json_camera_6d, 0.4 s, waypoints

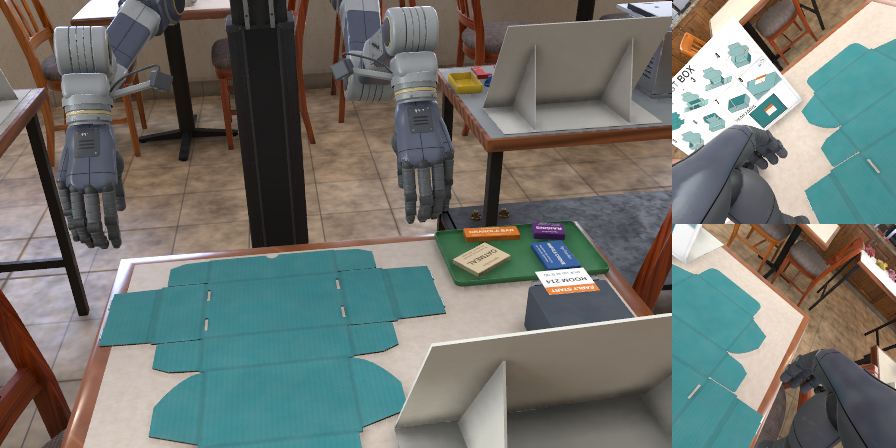R -313 -5 972, 2 79 61, 11 61 -79, 70, tips 15 4 124, 21 89 126, 4 90 125, -12 90 122, -27 91 108. L 107 -40 1006, 2 79 62, -11 -61 78, 70, tips 15 -4 124, 21 -89 125, 4 -89 125, -12 -90 122, -27 -91 108. Base. Camera 1428, -4 -87 -50
{"right": {"position": [-0.313, -0.005, 0.972], "rotation": [0.994, -0.084, 0.072, 0.108, 0.607, -0.787], "gripper": 0.070, "thumb": [0.015, 0.004, 0.124], "index": [0.021, 0.089, 0.126], "middle": [0.004, 0.090, 0.125], "ring": [-0.012, 0.090, 0.122], "little": [-0.027, 0.091, 0.108]}, "left": {"position": [0.107, -0.040, 1.006], "rotation": [-0.993, 0.084, -0.077, -0.113, -0.610, 0.784], "gripper": 0.070, "thumb": [0.015, -0.004, 0.124], "index": [0.021, -0.089, 0.125], "middle": [0.004, -0.089, 0.125], "ring": [-0.012, -0.090, 0.122], "little": [-0.027, -0.091, 0.108]}, "base": [0.000, 0.000, 0.000]}

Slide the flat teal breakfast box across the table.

{"right": {"position": [-0.310, 0.076, 1.019], "rotation": [0.994, -0.083, 0.072, 0.108, 0.607, -0.788], "gripper": 0.070, "thumb": [0.015, 0.004, 0.125], "index": [0.021, 0.089, 0.126], "middle": [0.004, 0.090, 0.125], "ring": [-0.012, 0.090, 0.122], "little": [-0.027, 0.092, 0.109]}, "left": {"position": [0.111, 0.041, 1.053], "rotation": [-0.994, 0.084, -0.077, -0.112, -0.610, 0.785], "gripper": 0.070, "thumb": [0.015, -0.004, 0.124], "index": [0.021, -0.089, 0.125], "middle": [0.004, -0.090, 0.125], "ring": [-0.012, -0.089, 0.122], "little": [-0.027, -0.092, 0.109]}, "base": [0.000, 0.000, 0.000]}
